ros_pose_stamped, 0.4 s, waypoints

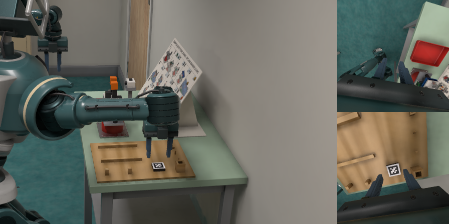R 409 -275 56, 0 1 -100, 85 -52 -1, 56. L 364 300 187, -1 -1 -100, 86 -50 -1, 32. Base. Camera -681 -1425 930, 64 65 -41, 74 -67 7
right_pose: {position: {x: 0.4088, y: -0.2749, z: 0.0562}, orientation: {x: -0.873, y: -0.488, z: -0.003, w: 0.004}}
right_gripper: {position: 0.0560}
left_pose: {position: {x: 0.3637, y: 0.3004, z: 0.1870}, orientation: {x: 0.867, y: 0.498, z: -0.006, w: 0.000}}
left_gripper: {position: 0.0324}
base: {forward: 0.0000, left: 0.0000, turn_left: 0.000}

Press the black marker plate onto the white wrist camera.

right_pose: {position: {x: 0.4085, y: -0.2760, z: 0.0486}, orientation: {x: -0.872, y: -0.490, z: -0.001, w: 0.002}}
left_pose: {position: {x: 0.3639, y: 0.3009, z: 0.1867}, orientation: {x: 0.867, y: 0.498, z: -0.006, w: 0.000}}
base: {forward: 0.0000, left: 0.0001, turn_left: 0.000}
